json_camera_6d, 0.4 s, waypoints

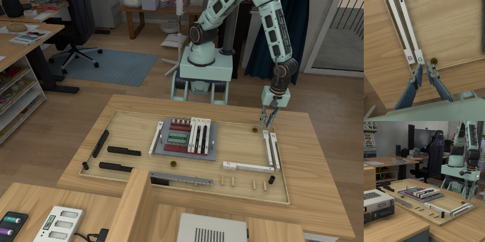R 380 11 1040, -1 74 68, -99 -11 10, 15. Base. Camera 779, 0 -74 -68
{"arm": {"position": [0.380, 0.011, 1.040], "rotation": [-0.154, 0.668, -0.728, -0.988, -0.114, 0.105], "gripper": 0.015}, "base": [0.000, 0.000, 0.000]}

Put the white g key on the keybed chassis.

{"arm": {"position": [0.389, 0.015, 1.047], "rotation": [-0.154, 0.667, -0.729, -0.988, -0.107, 0.111], "gripper": 0.015}, "base": [0.000, 0.000, 0.000]}
